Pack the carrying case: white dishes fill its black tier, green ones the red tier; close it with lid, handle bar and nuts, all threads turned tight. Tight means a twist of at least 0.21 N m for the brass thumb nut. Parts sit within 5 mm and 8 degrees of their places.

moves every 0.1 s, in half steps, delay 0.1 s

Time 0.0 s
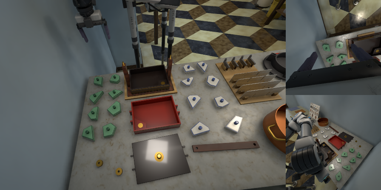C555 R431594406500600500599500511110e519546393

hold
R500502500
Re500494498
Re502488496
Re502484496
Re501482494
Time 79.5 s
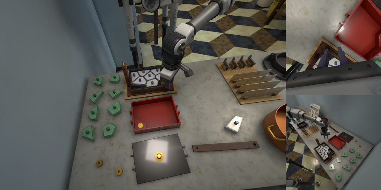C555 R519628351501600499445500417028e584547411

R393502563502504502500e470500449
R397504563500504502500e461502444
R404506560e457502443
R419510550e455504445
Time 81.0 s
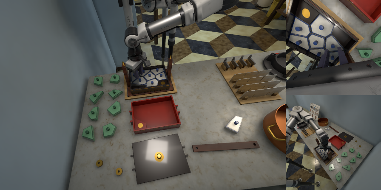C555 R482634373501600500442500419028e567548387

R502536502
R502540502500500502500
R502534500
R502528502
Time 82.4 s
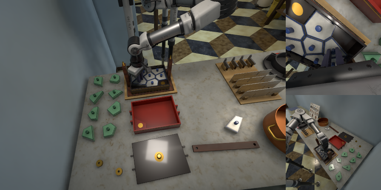C555 R483644374500600500442500419014e567554386

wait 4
R500498500
R500494500
R500496502
R500500504
R500506504
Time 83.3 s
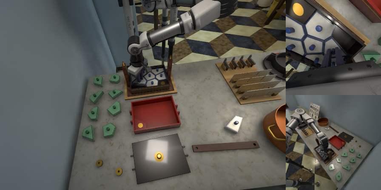C555 R483644374500600500442500419014e567554386

R500508502
hold
hold
R500504500500500500510
R500504500500500500507
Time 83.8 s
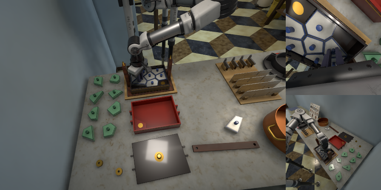C555 R483644374500600500442500419014e567554386

hold
hold
R500500500
hold
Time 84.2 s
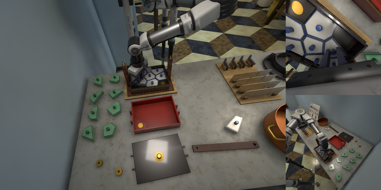C555 R483645374500600500442500419021e567555386

hold
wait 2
R500474500
R506450497
R536446478
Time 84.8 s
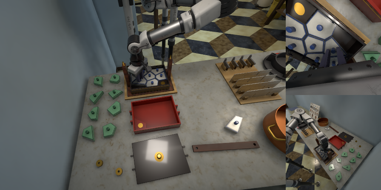C555 R483641374500600500442500419021e567554386

R569458456
R594474441500498500500
R605488435500496500503
R609494433500496500500
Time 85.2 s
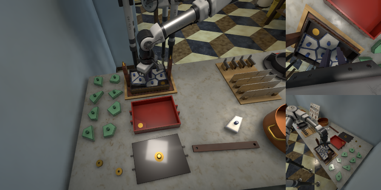C555 R498633365500600500443500418021e576548398

R609498433500496498507
R609500435500494498500
R609500433498494500503
R609500433498494500500
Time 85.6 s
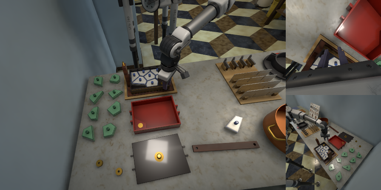C555 R522633350500600500446500416031e584548409

R609500433500496498504
R609500433500496498500
R609500435500494500503
R609500435498494500500e501524492
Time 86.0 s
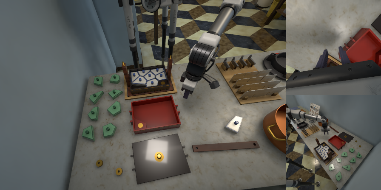C555 R545633336500600501449500414038e586551413

R609500433498494498500e498526486
R609500431
R607500431500496498500
R603504435
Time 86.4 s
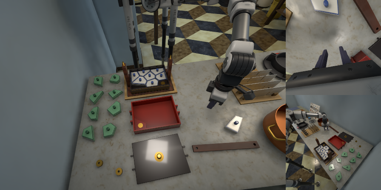C555 R566633324499600500452500413038e586556410

R597506438498498498500
R584510446498498498500
R567514456
R549520468
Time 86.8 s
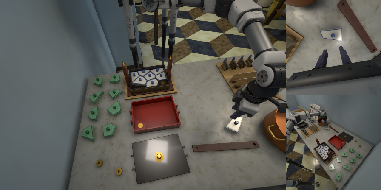C555 R589634311499600500453500412038e581562401

R532522478
R514516486
hold
hold
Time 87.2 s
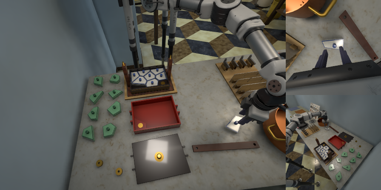C555 R595638307500600500453500412038e577566395

R500498500500500500500
hold
hold
hold
R498522498
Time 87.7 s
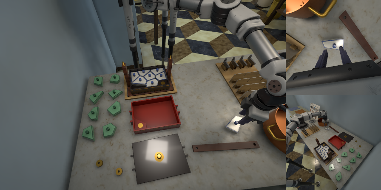C555 R595638307500600500453500412038e577566395

R498542496
R498548496
R500540498
R500528500
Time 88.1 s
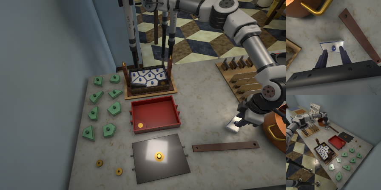C555 R594645306500600500453500412038e576570393

R500520500
R500510500
hold
hold
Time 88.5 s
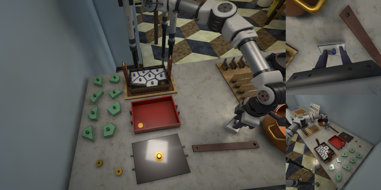C555 R594649306500600500453500412038e575572393

R500500500500500500462
hold
hold
hold
hold
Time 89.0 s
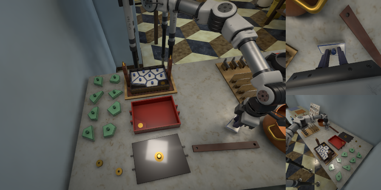C555 R594649306500600500453500412019e575572393

hold
hold
hold
R500472500
R496444502
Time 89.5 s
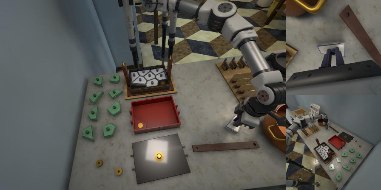C555 R594649306500600500453500412014e575572393

R479420511500504500500
R456416523500508500500
R426430539500514500500
R401454552500520500500
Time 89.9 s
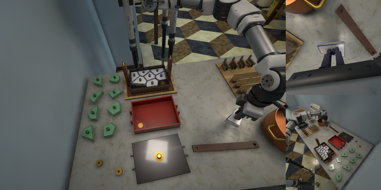C555 R588633309500600499450500413014e579563398

R388478560502524500500
R384490560502526502500
R384498560502530502500
R384500560500532502500
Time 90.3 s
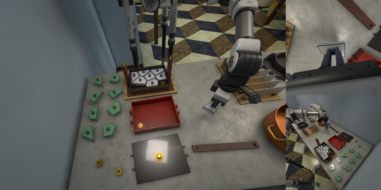C555 R567628320501600500437500422014e584554408

R382500560500532502500
R382500560502532502500
R382500560502532500500
R382500560500532500500e492498487
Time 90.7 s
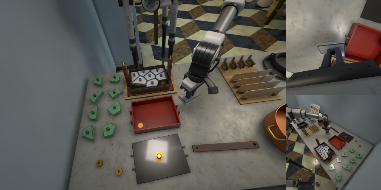C555 R540628334501600500419500441014e585550410

R384500560500532502500e487500479
R384502560502532502500
R384500560500528500500
R384500560500526500500
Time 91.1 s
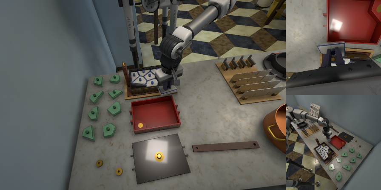C555 R515628347501600500408500461014e582549406

R390502557500522502500
R395504553502518502500
R409506547
R426506539500504500500
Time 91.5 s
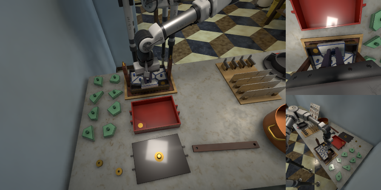C555 R492629358500600500403500475014e574548395

R445510529
R460514519
R477510509
hold
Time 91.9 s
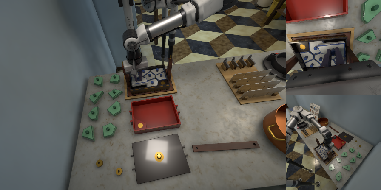C555 R481631364501600500403501476014e566548386

hold
hold
hold
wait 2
R498504498
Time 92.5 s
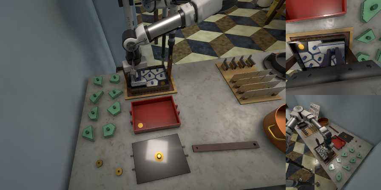C555 R481631364500600500403500476014e565549386

R497510494500502500500
R497518494
R500520498
R500514500
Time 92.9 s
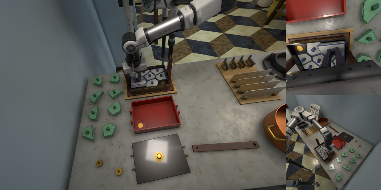C555 R480634363500600500403500477014e564550385

hold
hold
hold
R500512500
R498524498
